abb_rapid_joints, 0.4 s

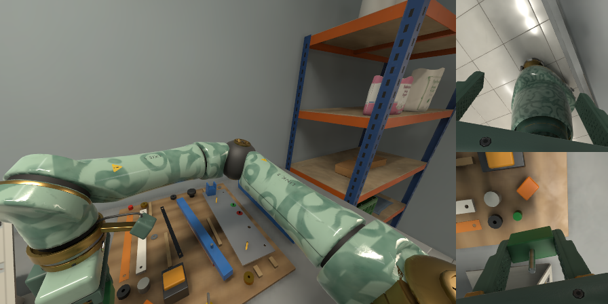R joints 118 19 -84 106 -118 118 -28, 471 -30 111, 1 0 -100, -97 24 0, 49. L joints 65 96 -38 144 142 -116 119, 330 350 62, -7 -1 -100, 49 -87 -3, 110. Torso joints 154. Base. Head -46 20. Camera 221 -66 424, 65 -67 -35, -72 -70 0
T_ROB_R: MoveAbsJ [118.3,19.0,-84.4,106.2,-118.3,117.5,-27.6], vmax, fine, tool0;
T_ROB_R: g_MoveTo 48.8;
T_ROB_L: MoveAbsJ [64.8,95.7,-37.7,143.9,141.6,-115.9,118.7], vmax, fine, tool0;
T_ROB_L: g_MoveTo 110.0;
Set_torso [153.7];
Set_base [0.0,0.0,0.0];
Set_head [-45.8,20.3];

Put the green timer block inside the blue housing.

T_ROB_R: MoveAbsJ [119.7,36.1,-86.6,113.5,-116.8,117.3,-36.0], vmax, fine, tool0;
T_ROB_R: g_MoveTo 39.0;
T_ROB_L: MoveAbsJ [64.8,95.7,-37.6,143.9,141.6,-115.9,118.7], vmax, fine, tool0;
Set_base [-0.2,0.0,0.0];
